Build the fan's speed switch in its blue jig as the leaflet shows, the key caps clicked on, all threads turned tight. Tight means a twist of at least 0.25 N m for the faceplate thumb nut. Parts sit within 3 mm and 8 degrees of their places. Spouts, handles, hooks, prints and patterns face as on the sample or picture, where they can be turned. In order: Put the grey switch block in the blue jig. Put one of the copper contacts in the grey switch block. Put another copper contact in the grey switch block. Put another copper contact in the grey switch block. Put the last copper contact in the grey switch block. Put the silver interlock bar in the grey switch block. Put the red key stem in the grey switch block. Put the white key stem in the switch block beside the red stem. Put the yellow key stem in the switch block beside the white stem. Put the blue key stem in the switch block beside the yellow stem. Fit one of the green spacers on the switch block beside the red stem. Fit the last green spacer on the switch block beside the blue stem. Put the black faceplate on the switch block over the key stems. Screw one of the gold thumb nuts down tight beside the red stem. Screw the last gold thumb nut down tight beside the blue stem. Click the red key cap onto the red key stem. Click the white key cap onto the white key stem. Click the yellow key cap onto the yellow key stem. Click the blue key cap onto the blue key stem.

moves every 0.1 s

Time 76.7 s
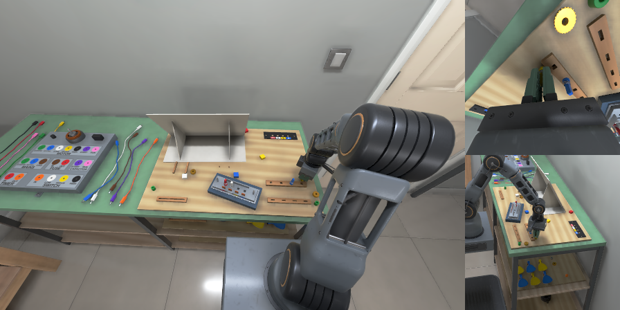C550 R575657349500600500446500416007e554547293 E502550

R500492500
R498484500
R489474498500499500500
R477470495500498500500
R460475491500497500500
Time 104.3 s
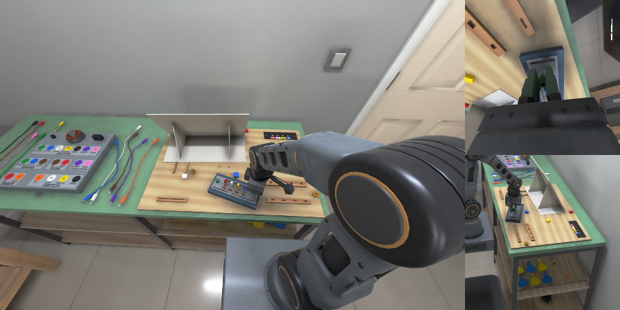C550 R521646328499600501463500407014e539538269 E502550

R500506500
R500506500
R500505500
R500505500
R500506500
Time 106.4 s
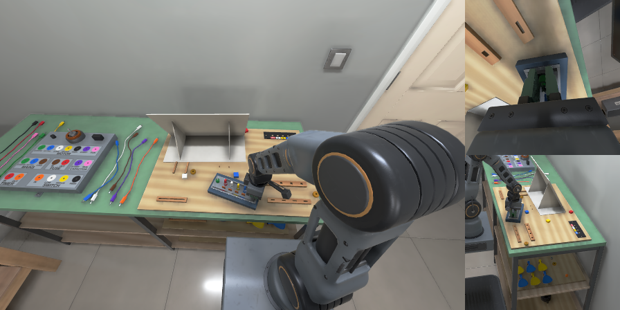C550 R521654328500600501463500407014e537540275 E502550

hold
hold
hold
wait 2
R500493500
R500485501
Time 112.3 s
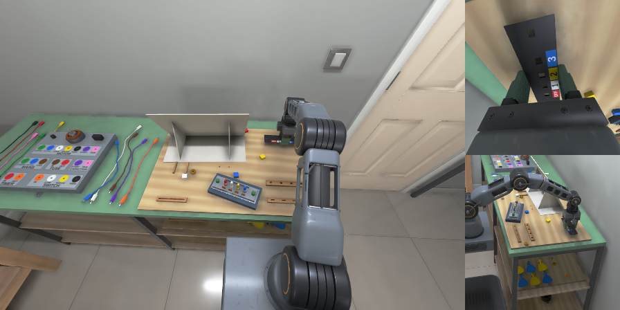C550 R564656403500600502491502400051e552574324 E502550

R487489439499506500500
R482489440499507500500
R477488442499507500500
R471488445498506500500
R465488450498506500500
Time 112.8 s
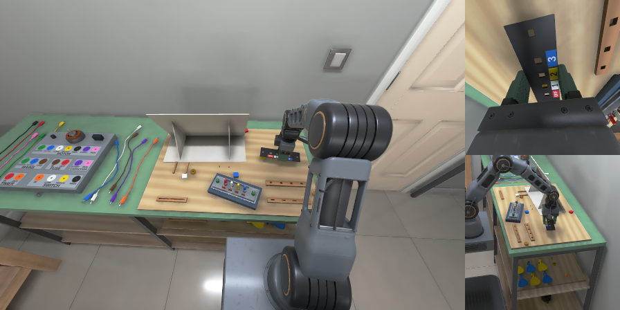C550 R554650372500600502479502402051e546551303 E502550

R458488455499506500500
R452488462499507500500
R447489468499507500500
R444490474499506501500
R444491478499506501500
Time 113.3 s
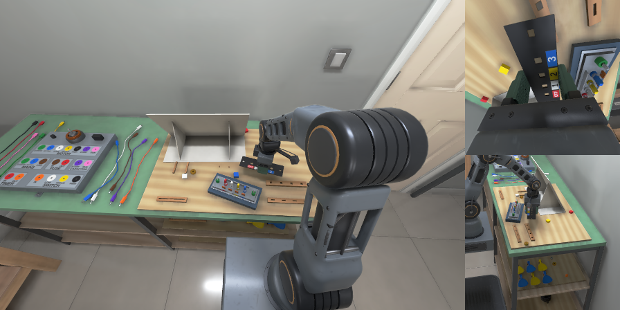C550 R528644353500600501468501405051e538543286 E502550

R448492480499505500500
R456496483499503500500
R469501488
R482504494500501501500
hold
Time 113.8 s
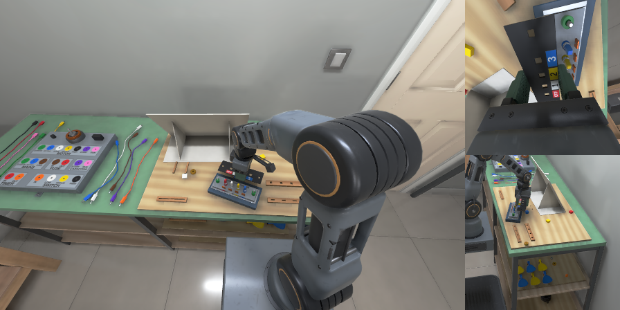C550 R509643346500600501463501407051e533542282 E502550

hold
hold
hold
R496501491
R492502481
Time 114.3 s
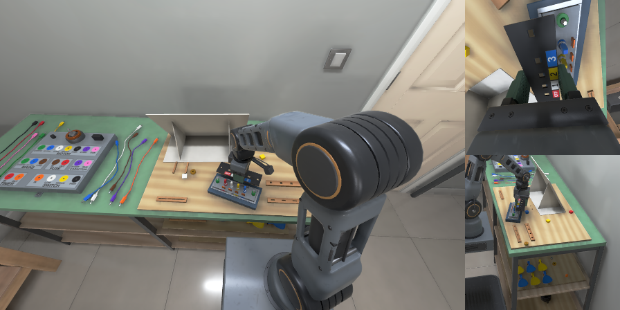C550 R507643343499600501463501407051e533542281 E502550

R490504475
R490506476
R494505485499500500500
hold
hold
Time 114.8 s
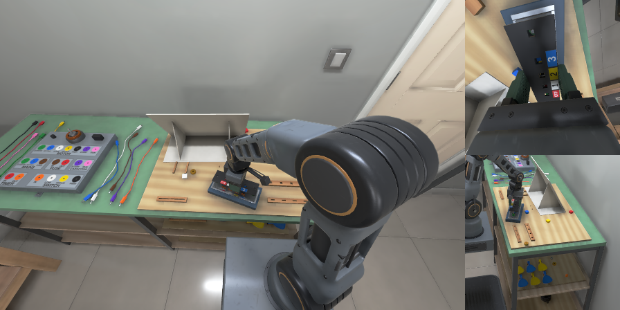C550 R504645335499600500463500407051e533540277 E502550

hold
hold
R499500500
R499501500
R499502500
R500503500
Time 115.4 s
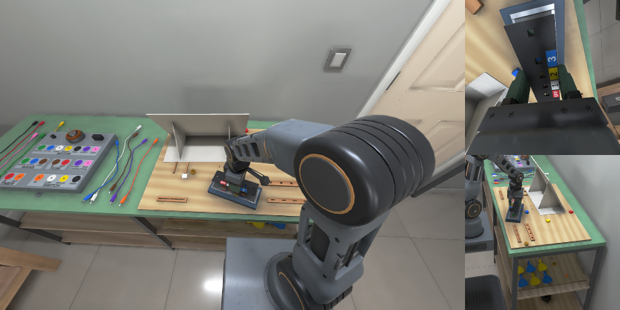C550 R504646335499600500463500407051e532541278 E502550

R500505499
R501506500
R500506500
R500505500
R500505500
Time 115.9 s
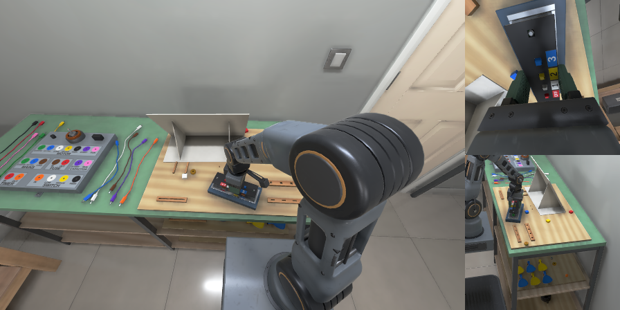C550 R504649335499600500463500407051e532541279 E502550

R500506500
R500506500
R500504500
hold
hold
R500501500500500500510
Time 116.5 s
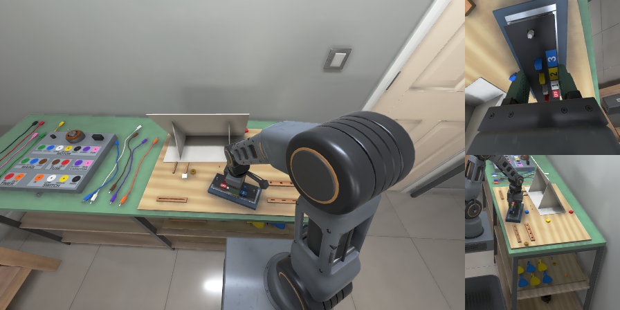C550 R504651335499600500463500407051e531542281 E502550

R500501500500500500507
hold
hold
hold
hold
R499492500
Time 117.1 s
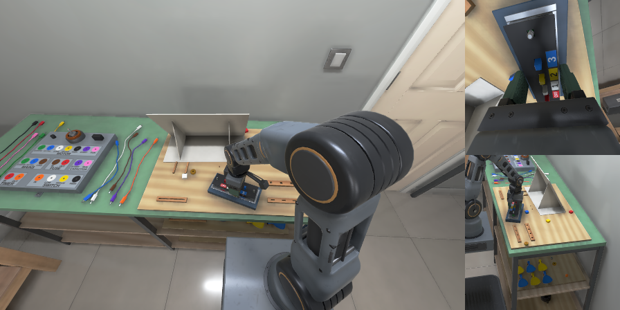C550 R504651335499600500463500407058e531542281 E502550

R497485502500499500500
R487480507500496500500
R475480513500492500477
R461488520500488500500
R451498524500485500500
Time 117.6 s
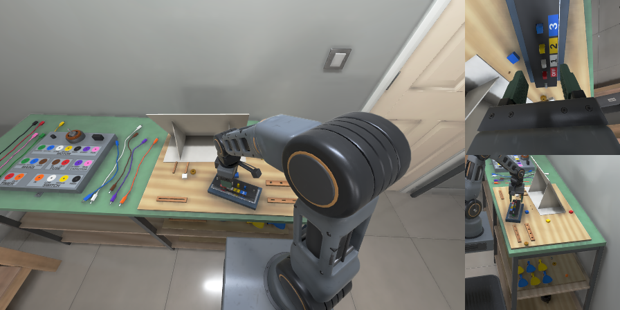C550 R494642340499600501473500404058e528542282 E502550

R446506527500484500500
R445508527500484500500
R446510527500484500500
R447514526501484501500
R455520522501485501500
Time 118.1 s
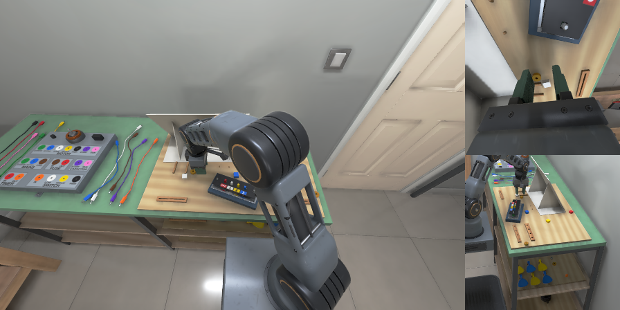C550 R466647354500600500502500400035e511555297 E502550

R465525517500488501500
R480524511500493501500
R492519505501497501500
R498511501501499500500
hold
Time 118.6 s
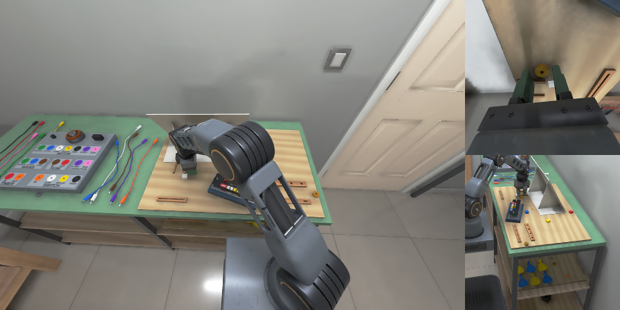C550 R456657359500600501514501401035e503565304 E502550

hold
hold
hold
hold
R500504501
R500508501
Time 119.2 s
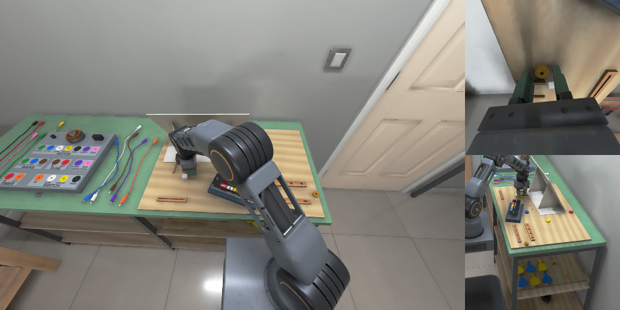C550 R455658359500600501514501401035e503565304 E502550

R499510501
R499508501
R500505500
R501504500
hold
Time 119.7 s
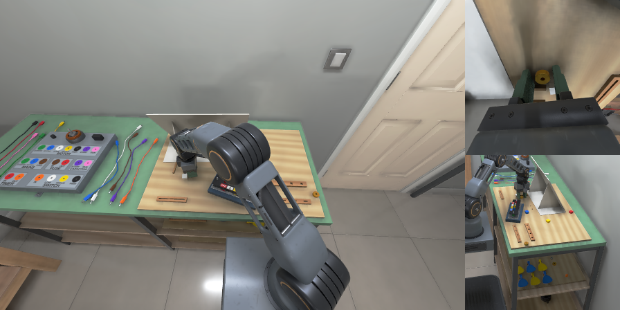C550 R455662360500600501514501401035e502567305 E502550

hold
R500499500500500501465
hold
R500500500
hold
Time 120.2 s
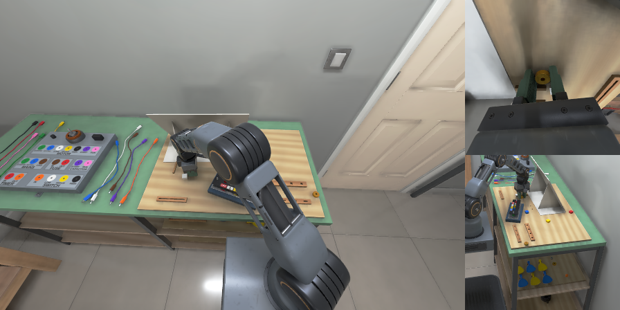C550 R455662360499600501514501401023e502567305 E502550

hold
hold
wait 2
R502494498500498500500
R506487496500495500500
R513481493500483500500
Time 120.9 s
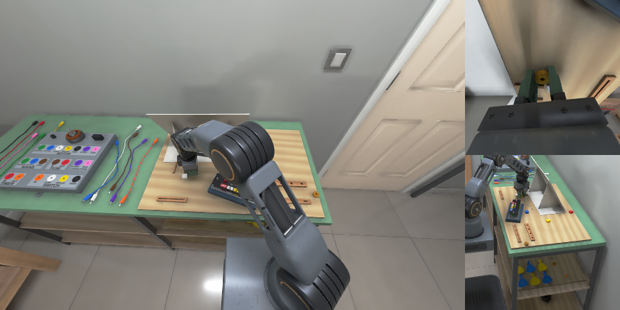C550 R457658359499600501520501402022e503565304 E502550

R520480490500470500500
R523482487500464499500
R523484487500462499500
R523486487499461500500
R523486487499461500500
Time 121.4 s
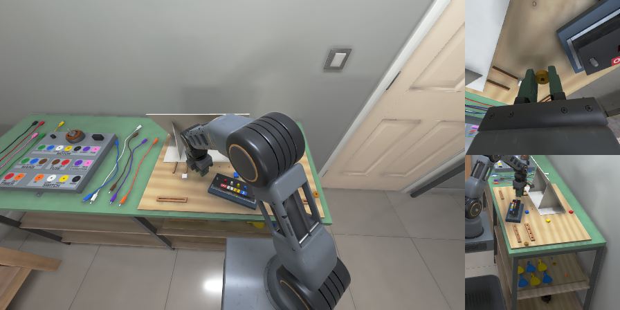C550 R469650352499600501577501436022e512554297 E502550

R523486487500462500500
R524486487500462499500
R525487486500462499500
R524488486499464500500
R520493489499474500500
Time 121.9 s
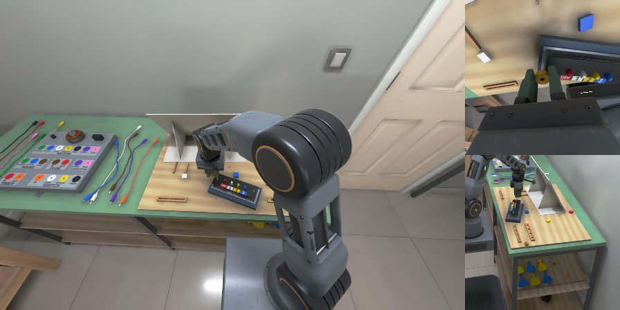C550 R481643345499600500600501497022e521546288 E502550

R515498492500485500500
R507501496
R502500499500498500500
R500500500
hold
hold
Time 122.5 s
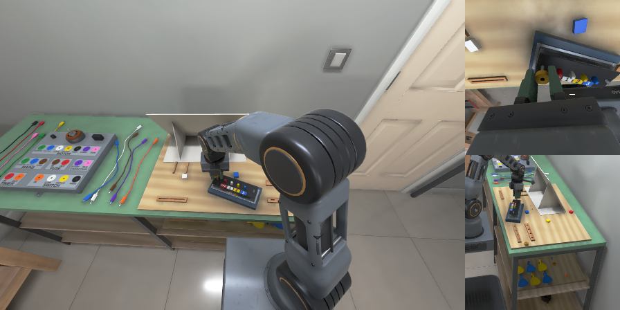C550 R484643343499600501600501506022e523545286 E502550

R500503500
R500505500
R500506500
R500506500
R500507500
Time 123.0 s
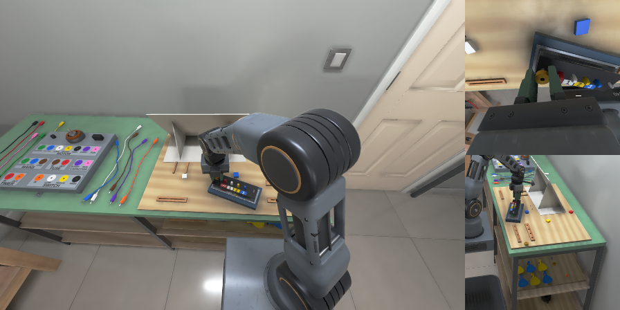C550 R484646343499600501600501506022e523545287 E502550

R500508500
hold
hold
hold
R500501500500524500500
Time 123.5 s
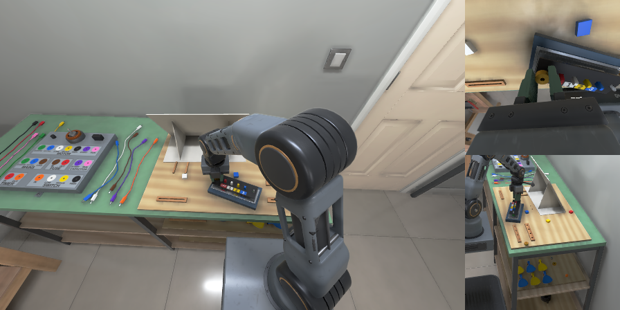C550 R484647343499600501600501503022e522546288 E502550

R500501500500547500500
R500501500500558500500
R500500500499558500500
R500500500499559500500
R500500500500558499500
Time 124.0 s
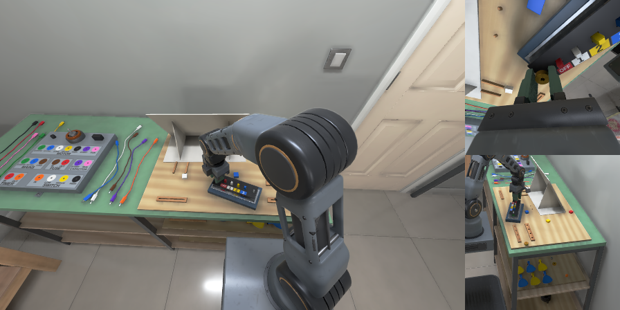C550 R484647343499600500553501415022e522546288 E502550

R500500500500558499500
R500500500500558500500
R500500500499559500500
R500500500499558500500
R500500500500558500500
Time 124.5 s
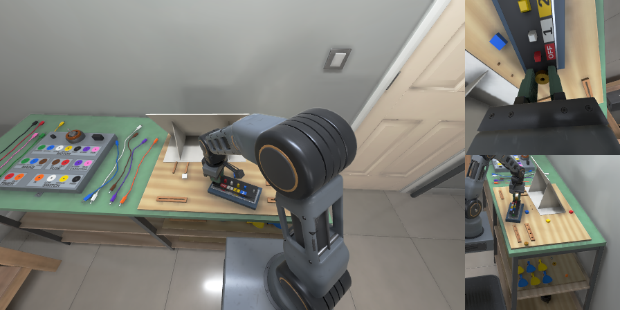C550 R484647343499600500453500412022e522546288 E502550

R500500500500558500500
R500500500500558500500
R500500500499558500500
R500500500500558500500
R500500500500558500500
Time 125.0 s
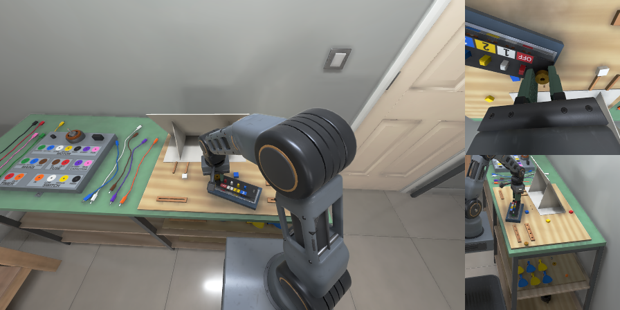C550 R484647343499600500400499498022e522546288 E502550

R500500500500558500500
R500500500500558500500
R500500500500558500500
R500500500500558500500
R500500500500558500500
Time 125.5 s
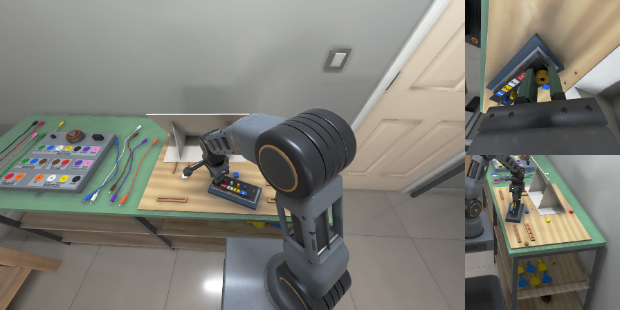C550 R484647343499600500449499586022e522546288 E502550

R500500500500558500500
R500501500500558500500
R500501500500559500500
R500501500500558500500
R500501500500554500510
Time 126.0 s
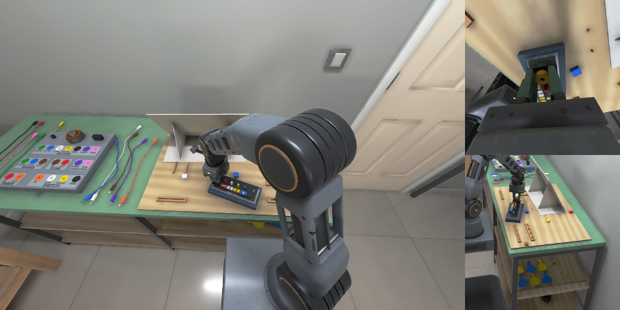C550 R484647343499600500549500587022e522546288 E502550

R500501500500535500506
R500501500500514500500
hold
hold
hold
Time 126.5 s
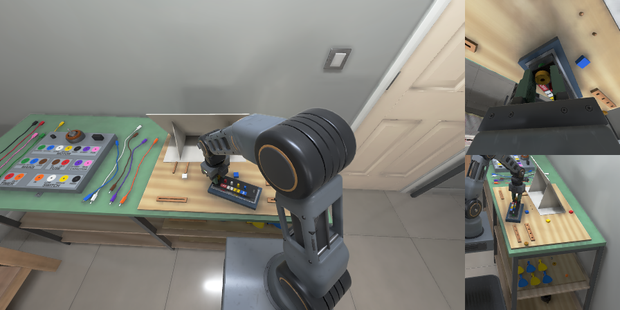C550 R484648343499600500567500574028e522546288 E502550

hold
hold
R500495501500477500500
R500491501500453500500
R500493500500443500500
R501498500500442500500
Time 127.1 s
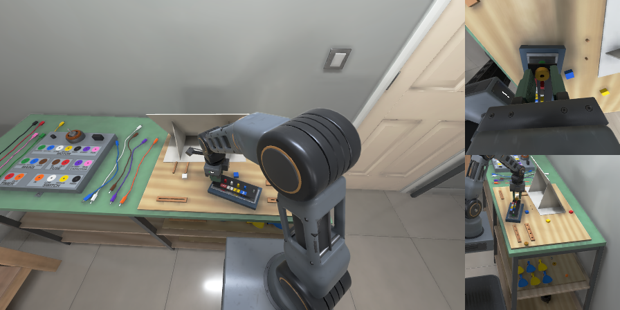C550 R484645343499600500509500600028e523545287 E502550

R500500500500442500500
R500500500500442500500
R500500500500442500500
R500500500500442500500
R500500500500441500500
